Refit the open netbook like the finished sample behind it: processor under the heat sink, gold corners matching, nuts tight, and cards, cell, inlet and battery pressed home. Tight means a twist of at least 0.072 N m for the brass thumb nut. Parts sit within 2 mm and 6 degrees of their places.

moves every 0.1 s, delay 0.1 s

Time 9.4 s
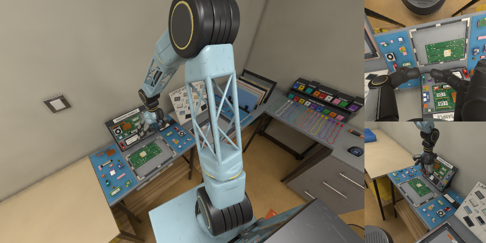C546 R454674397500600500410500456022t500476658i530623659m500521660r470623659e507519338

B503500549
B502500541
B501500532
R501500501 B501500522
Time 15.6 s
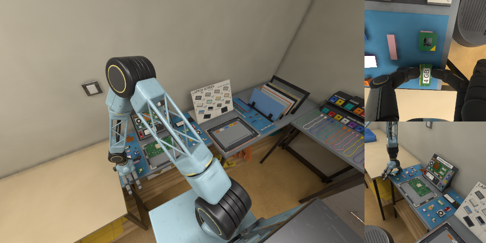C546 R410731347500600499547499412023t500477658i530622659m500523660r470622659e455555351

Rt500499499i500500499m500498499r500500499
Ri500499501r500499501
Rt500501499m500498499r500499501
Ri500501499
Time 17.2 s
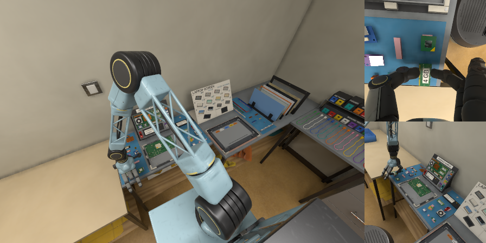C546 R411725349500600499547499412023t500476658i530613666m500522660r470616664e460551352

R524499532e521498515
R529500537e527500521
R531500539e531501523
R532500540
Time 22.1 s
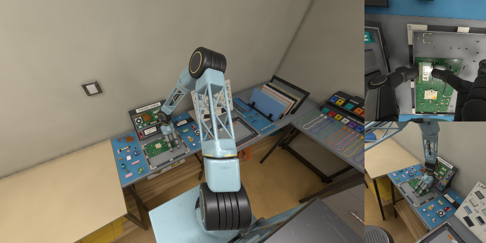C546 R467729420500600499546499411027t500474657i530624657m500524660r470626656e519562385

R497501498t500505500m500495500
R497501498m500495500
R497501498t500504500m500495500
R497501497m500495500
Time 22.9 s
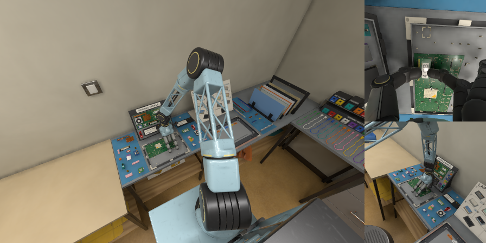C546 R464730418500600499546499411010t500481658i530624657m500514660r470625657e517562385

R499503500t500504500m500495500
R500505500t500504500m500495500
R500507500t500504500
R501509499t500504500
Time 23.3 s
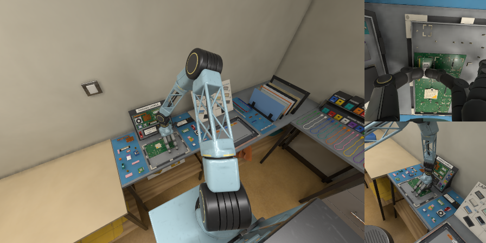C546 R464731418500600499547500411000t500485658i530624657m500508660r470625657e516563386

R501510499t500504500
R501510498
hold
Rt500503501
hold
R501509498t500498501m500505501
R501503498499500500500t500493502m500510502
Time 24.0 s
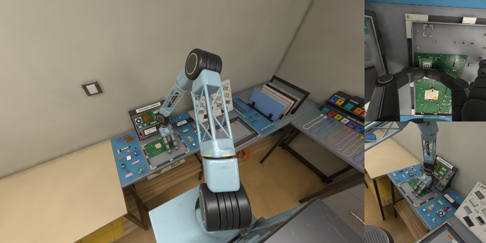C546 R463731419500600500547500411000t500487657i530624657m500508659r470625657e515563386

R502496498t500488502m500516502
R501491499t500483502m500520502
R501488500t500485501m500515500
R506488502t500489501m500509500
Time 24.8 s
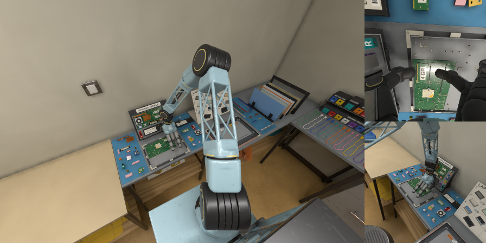C546 R472725420500600499547499412046t500465658i530624657m500534661r470625657e523559384

R544500512
R546500513
R547500514
R547500514
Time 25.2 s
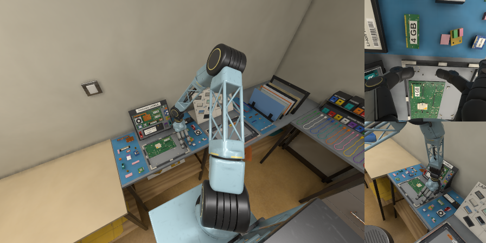C546 R491725425499600499547499412049t500463658i530624657m500535661r470625657e537559383

R547500513
R548500513
R547500513
R543500512e538508495
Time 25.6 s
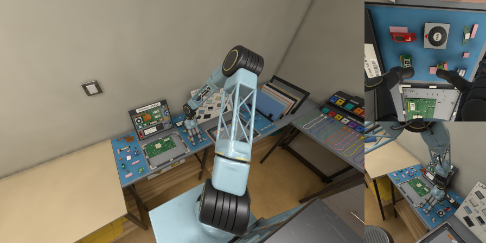C546 R512725431499600499547500412049t500463658i530624657m500535661r470625657e552560381

R538500511e543513494
R532501509e539513493
R525501506e527509494
R518499505e515504496
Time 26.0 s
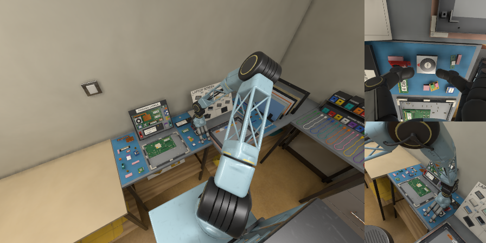C546 R527726435499600499547500412049t500463658i530624657m500535661r470625657e569565378

R512499503e508502498
R506501502
hold
R500500500
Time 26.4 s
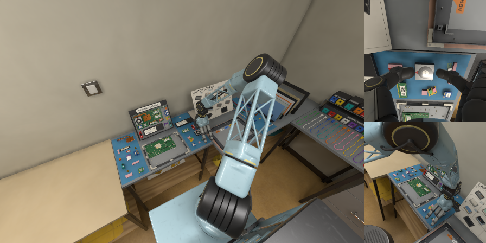C546 R532726437499600499547500412049t500463658i530624657m500535661r470625657e575567377

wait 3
R499500499
R498500499
R499500500
hold
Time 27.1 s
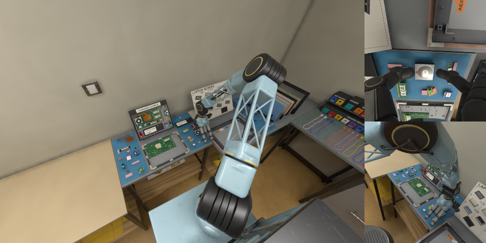C546 R531726437499600499547500412049t500463658i530624657m500535661r470625657e574566377

hold
hold
R500504500
R500507500
R499508500
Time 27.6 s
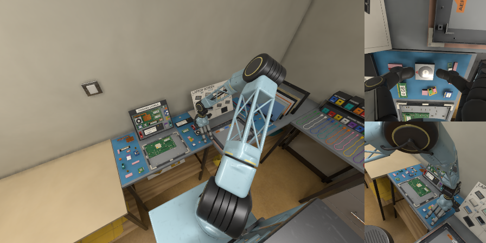C546 R531726437499600499547500412049t500463658i530624657m500535661r470625657e574567378

R499506500
R500503500
hold
hold
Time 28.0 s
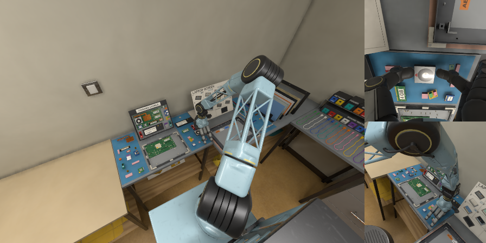C546 R531729437499600499547500411049t500463658i530624657m500535661r470625657e574569379

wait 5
Rt500503499m500497499
Rt500504499m500495499
hold
Rt500503500m500495500
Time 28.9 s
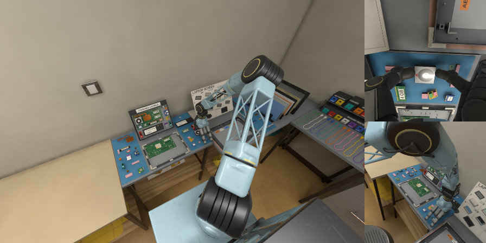C546 R531729437499600499547500411044t500466658i530624657m500532660r470625657e574569379

Rt500503500m500498499
Rt500504499i500494505m500495498r500497503
Ri500493506r500493506
Rt500504499i500492506r500492507
Ri500492506r500493505
Ri500492506r500495504
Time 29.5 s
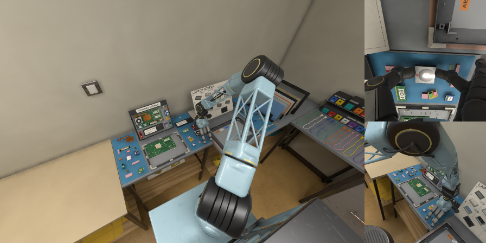C546 R531729437499600499547500411043t500466658i530618662m500532661r470619662e574569379

Ri500493505r500496503
Ri500492505r500495504
Rr500497502
R501499500
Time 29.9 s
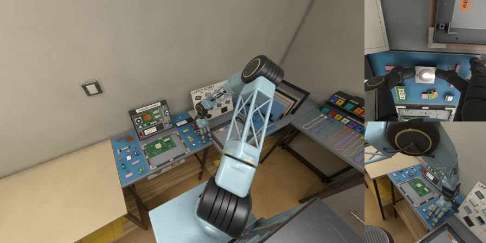C546 R531729437499600499547500411043t500466658i530609669m500532661r470613666e574569379

R501498500r500501499
R500495500
R499492500
R497489499
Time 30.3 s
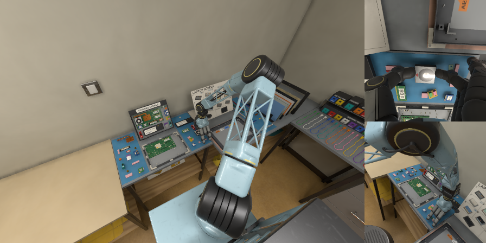C546 R532728437499600499547500412043t500466658i530606670m500532661r470609670e574568378

R493486497
R484487493
R473493488
R463499485
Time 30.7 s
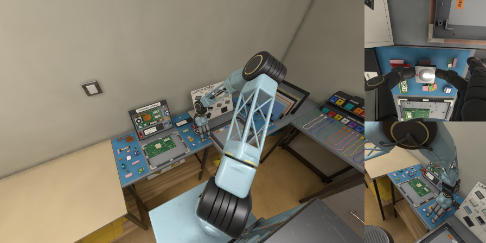C546 R528723435499600499546500411043t500466658i530606670m500532661r470609669e572564376

R458501482
R456500481
R454499480
R453499480
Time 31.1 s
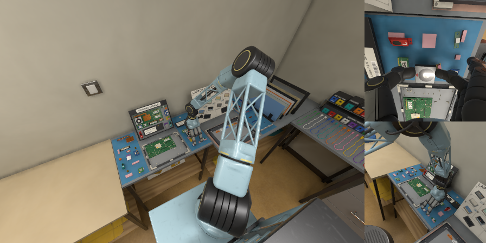C546 R511722428499600499546500411043t500466658i530606670m500532661r470609669e560560379

R452500481
R452500480
R453500480
R453500480
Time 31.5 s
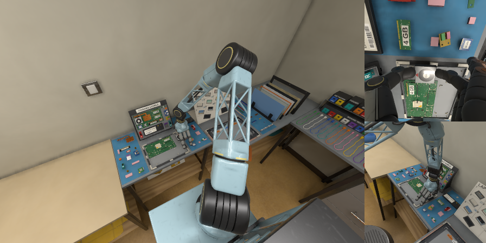C546 R490722419500600499546499411043t500466658i530606670m500532661r470609669e544558381

R453500480e467500503
R453500480e467501502
R454500480e466501501
R453500480e465502500
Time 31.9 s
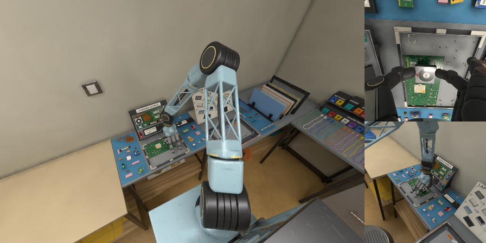C546 R469722411500600499546499411043t500466658i530606670m500532661r470609669e528557382

R453499480e466503499
R455499481
R459499483
R465502485
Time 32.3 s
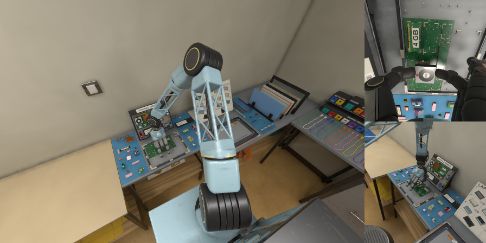C546 R449722402500600499546499411043t500466658i530606670m500532661r470609669e513558382

R472506488
R482509492
R492510497
R498508499
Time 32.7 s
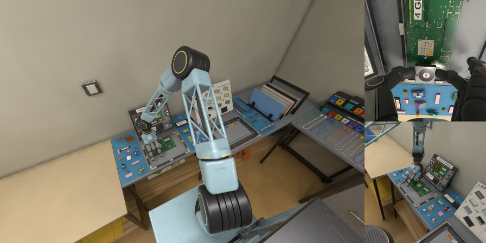C546 R437724397500600499547499411043t500466658i530606670m500532661r470609669e502561382

R500504500
hold
hold
R500501500500499501500
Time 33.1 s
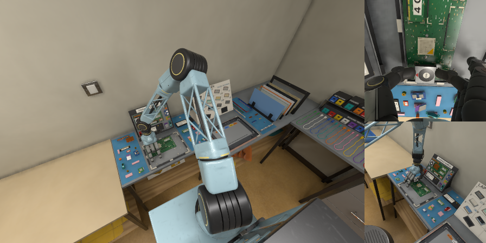C546 R436727397500600499546499411043t500466658i530606670m500532661r470609669e501562382

R500503501
R500504502
R500504501
R500504500
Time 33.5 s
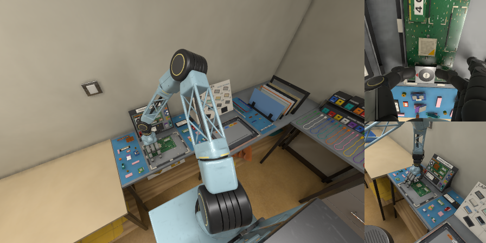C546 R436728398499600499547500412043t500466658i530606670m500532661r470609669e501563383

R500504500
hold
hold
hold
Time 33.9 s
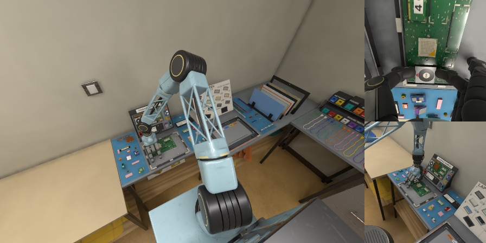C546 R436729398499600499547500412043t500466658i530606670m500532660r470609669e501564383

Rt500503499m500496499r500503498
Rt500501500m500499500r500501499
Rt500499500m500501500r500501500
R500499500
Rt500498500m500502500r500499501
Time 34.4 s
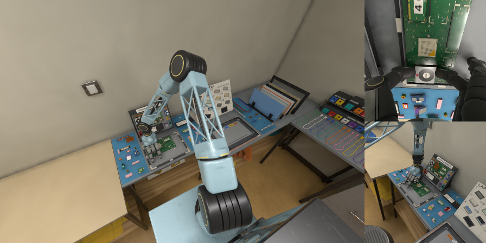C546 R436729398499600499547500412043t500466658i530606670m500533661r470610669e500564384

R500499499t500496500i500508495m500503501r500506496
R500500499t500497500i500513491m500502500r500507494
Ri500514491m500501500
Ri500511492r500505496
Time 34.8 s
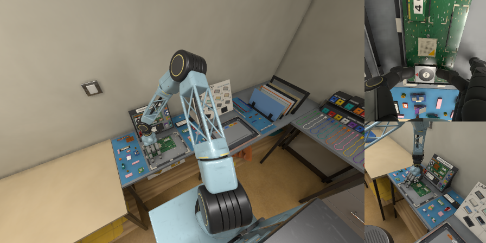C546 R436729397499600499547500412049t500463658i530612666m500535661r470613667e500564383

Ri500507494r500506495
R500499500r500514489
R500498500i500502498
R500497500i500505496r500510491
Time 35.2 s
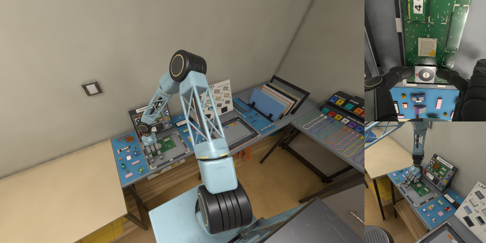C546 R436729397499600499547500412049t500463658i530621660m500535661r470615665e500564383

R500496500i500505496r500504496
R500497500r500503497
R500498500r500503497
hold
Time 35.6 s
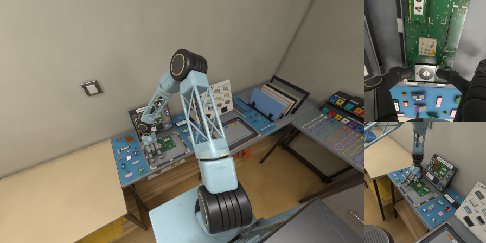C546 R436728397499600499547500412049t500463658i530624657m500535661r470621660e501563383

Rr500503497
hold
R500500499t500502499m500498499
R496497498t500505499m500495499
R491494497500499500500
R482495494500497500500m500496500
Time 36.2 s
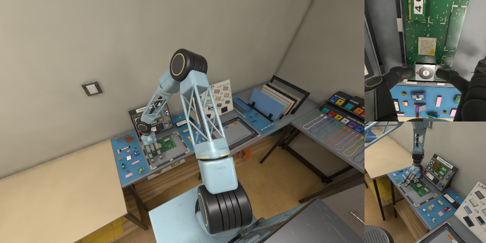C546 R435727397499600499547500412046t500464658i530623658m500533660r470621660e501563383

R475498491500496500500t500503500
R467500488501495499500t500504500i500500499m500496499r500503497
R463500486501494499500t500501500i500501499m500499500r500504496
R466499487500495500500i500503497r500503497
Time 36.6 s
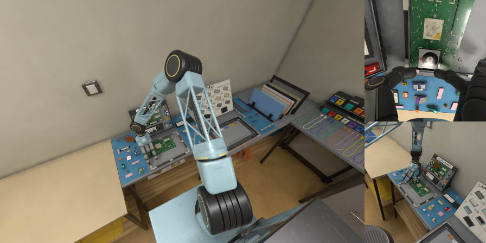C546 R425726394499600499552500415038t500468658i530623659m500529660r470621661e494564381

R472499490500496500500i500503497r500503497
R481500493500497500500i500504496
R487500494500498500500i500504496r500503497
R493500497i500503497r500503497
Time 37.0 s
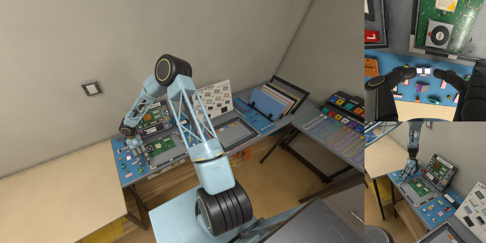C546 R413726389500600499558499418037t500469658i530621660m500529660r470619662e486567381

R498499499r500503497
Rr500503497
Ri500503497
R500501500r500505496
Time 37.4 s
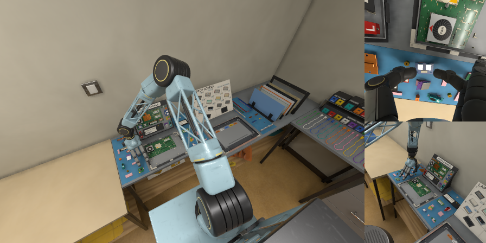C546 R411726388500600499558499419037t500469658i530620661m500529660r470616664e485567380

R500504501i500503497
R500508501i500503497r500505496
R500509501i500503497r500505496
R501507501i500507494r500504496
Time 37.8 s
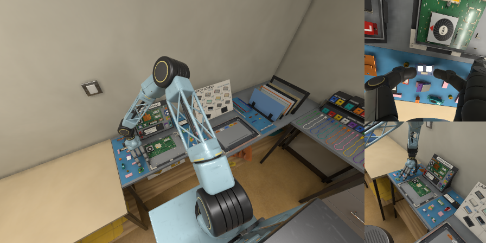C546 R411728388500600499558499419037t500469658i530618663m500529660r470621661e484569381

R501504501
Ri500508493r500504496
Ri500503497
hold
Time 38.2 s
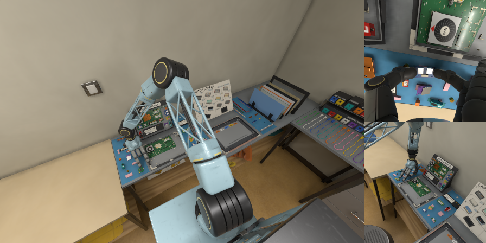C546 R411730389500600499558499419037t500469658i530625657m500529660r470621661e483570381

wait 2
Rt500504500m500497500r500503497
R500499500t500505500m500495500
R500499499
Rt500504500m500495500r500504496
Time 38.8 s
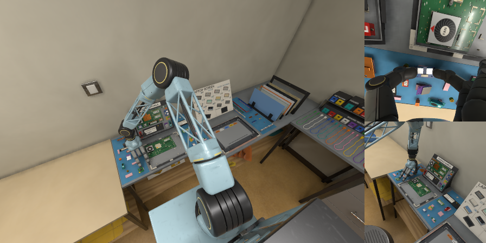C546 R411729389500600499558499419032t500471658i530625657m500526660r470621661e483570381

Rm500495500
Rt500499500i500499501m500498499r500504496
Rt500499499i500495505r500502498
Rt500501498i500493506m500496498r500500499
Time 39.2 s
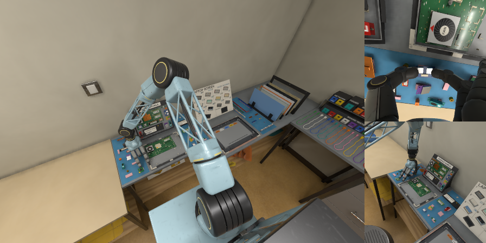C546 R411729388500600499558499419028t500472658i530624657m500524660r470620661e483570381

Rt500502499m500497499r500500499
Ri500496503r500501499
Ri500496503
Ri500496503
Ri500496503r500504497
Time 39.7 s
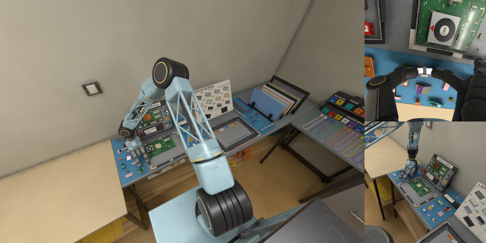C546 R411729388500600499558499419028t500472658i530617663m500523660r470615666e483570381

hold
hold
R500498500
R500497500
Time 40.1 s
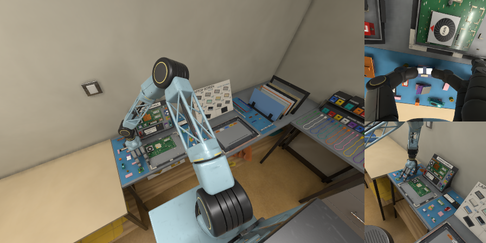C546 R411729388500600499558499419028t500472658i530614666m500523660r470618663e483570381

R500494500
R501491501
R506488503
R513487505
